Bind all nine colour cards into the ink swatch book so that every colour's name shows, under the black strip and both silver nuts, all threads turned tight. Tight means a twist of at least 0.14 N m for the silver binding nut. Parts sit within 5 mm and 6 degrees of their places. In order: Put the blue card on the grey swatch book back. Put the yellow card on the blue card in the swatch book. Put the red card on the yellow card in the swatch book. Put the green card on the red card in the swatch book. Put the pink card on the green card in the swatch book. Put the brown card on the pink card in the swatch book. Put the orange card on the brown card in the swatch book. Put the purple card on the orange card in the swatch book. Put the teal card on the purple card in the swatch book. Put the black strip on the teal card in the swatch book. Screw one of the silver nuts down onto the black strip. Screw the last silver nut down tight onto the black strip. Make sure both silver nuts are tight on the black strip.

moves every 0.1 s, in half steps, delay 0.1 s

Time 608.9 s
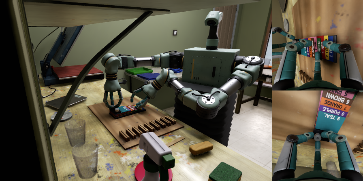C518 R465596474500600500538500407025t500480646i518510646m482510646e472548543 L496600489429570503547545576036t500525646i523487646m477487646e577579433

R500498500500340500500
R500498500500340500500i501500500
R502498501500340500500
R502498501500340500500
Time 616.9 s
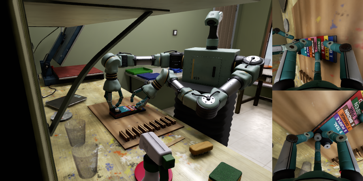C518 R465596474500600500584500445027t500478646i519510647m481511646e472545544 L496600489429570502547545576036t500526646i523487646m477487647e577579433

R502498501500342500500t500499500
R502498501500342500500
R500498500500340500500
R502498501500340500500
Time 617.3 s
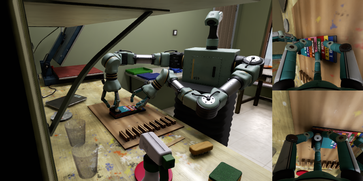C518 R465596474500600500596500528028t500478646i519511647m481511646e472541544 L496600489429570502547545576036t500526646i523487646m477487646e577579433

R503498500500340500500
R503498500500342500500
R502498501500342500500
R500498500500342500500 Lt500509503
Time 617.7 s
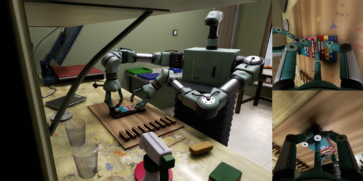C518 R465596474500600500540500591028t500477646i519511647m481511646e473537544 L496600489429570502547545576036t500526646i523487646m477487646e577579433

R500498500500342500500
R501498498500342500500
R503498500500342500500
R503498500500340500500 Lm487504502
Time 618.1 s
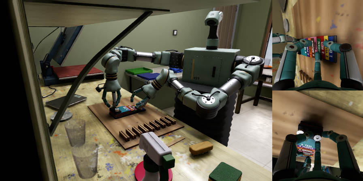C518 R465596474500600500457500590028t500477646i519511647m481511646e473534544 L496600489429570502547545576036t500526646i523487646m477486646e577579433

R502498501500348500500 Lt500509504m487504503
R502498501500388500500
hold
Lm487504502
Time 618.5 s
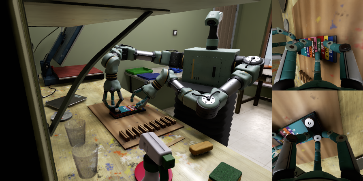C518 R465596474500600500405500530028t500477646i519511647m481511646e473532544 L496600489429570503547545576036t500525647i523487646m477486647e577579433

R501498498
hold
Lt500510502
Rt500508501i492496500m506496501
